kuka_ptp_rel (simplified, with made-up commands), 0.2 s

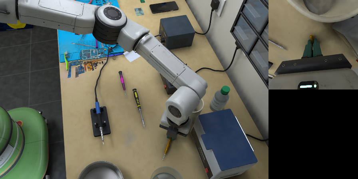R joints 3 72 94 50 -78 -76 71, 839 -329 13, 0 0 -100, 81 -58 0, 8. Torso joints 392. Camera 629 -639 821, 12 55 -83, 98 -22 0

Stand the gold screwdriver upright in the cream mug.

PTP_REL {A1 0.14, A2 0.72, A3 -0.37, A4 1.26, A5 -0.06, A6 -0.97, A7 -1.20}
GRIP(0.4)
